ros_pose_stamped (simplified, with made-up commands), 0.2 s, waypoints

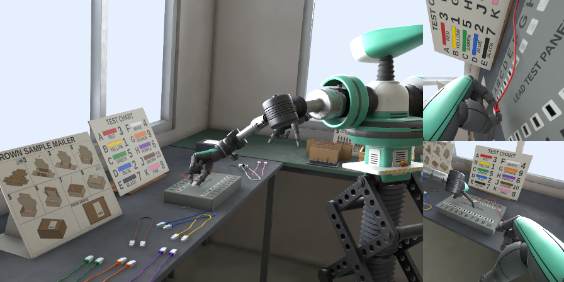R 300 238 198, -36 35 -87, 69 73 1, 72, tips 15 -12 123, 15 106 124, 6 44 75, -10 40 66, -21 39 60. L 285 640 77, -40 51 -76, -75 -66 -6, 1, tips 14 -35 124, 16 -59 125, 7 -44 65, -10 -41 58, -21 -41 53. Base. Camera -1364 1530 635, 85 -49 -21, -49 -87 6
right_pose: {position: {x: 0.2997, y: 0.2376, z: 0.1976}, orientation: {x: -0.357, y: -0.898, z: -0.101, w: 0.238}}
right_gripper: {position: 0.0720}
right_thumb: {thumb_x: 0.0151, thumb_y: -0.0123, thumb_z: 0.1230}
right_index: {index_x: 0.0155, index_y: 0.1055, index_z: 0.1238}
right_middle: {middle_x: 0.0059, middle_y: 0.0439, middle_z: 0.0746}
right_ring: {ring_x: -0.0102, ring_y: 0.0400, ring_z: 0.0664}
right_little: {little_x: -0.0210, little_y: 0.0393, little_z: 0.0600}
left_pose: {position: {x: 0.2845, y: 0.6401, z: 0.0775}, orientation: {x: -0.860, y: 0.376, z: 0.302, w: 0.166}}
left_gripper: {position: 0.0013}
left_thumb: {thumb_x: 0.0139, thumb_y: -0.0352, thumb_z: 0.1245}
left_index: {index_x: 0.0158, index_y: -0.0589, index_z: 0.1251}
left_middle: {middle_x: 0.0069, middle_y: -0.0440, middle_z: 0.0651}
left_ring: {ring_x: -0.0102, ring_y: -0.0415, ring_z: 0.0581}
left_little: {little_x: -0.0215, little_y: -0.0406, little_z: 0.0526}
base: {forward: 0.0000, left: 0.0000, turn_left: 0.000}

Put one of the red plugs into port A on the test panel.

right_pose: {position: {x: 0.2996, y: 0.2374, z: 0.1977}, orientation: {x: -0.357, y: -0.898, z: -0.101, w: 0.238}}
right_thumb: {thumb_x: 0.0149, thumb_y: -0.0120, thumb_z: 0.1231}
right_index: {index_x: 0.0157, index_y: 0.1056, index_z: 0.1242}
right_middle: {middle_x: 0.0059, middle_y: 0.0439, middle_z: 0.0745}
right_ring: {ring_x: -0.0102, ring_y: 0.0403, ring_z: 0.0663}
right_little: {little_x: -0.0214, little_y: 0.0393, little_z: 0.0602}
left_pose: {position: {x: 0.2840, y: 0.6424, z: 0.1063}, orientation: {x: -0.868, y: 0.379, z: 0.281, w: 0.155}}
left_gripper: {position: 0.0000}
left_thumb: {thumb_x: 0.0157, thumb_y: -0.0426, thumb_z: 0.1224}
left_index: {index_x: 0.0168, index_y: -0.0522, index_z: 0.1229}
left_middle: {middle_x: 0.0068, middle_y: -0.0440, middle_z: 0.0650}
left_ring: {ring_x: -0.0105, ring_y: -0.0417, ring_z: 0.0579}
left_little: {little_x: -0.0208, little_y: -0.0398, little_z: 0.0533}
base: {forward: -0.0001, left: -0.0001, turn_left: 0.000}
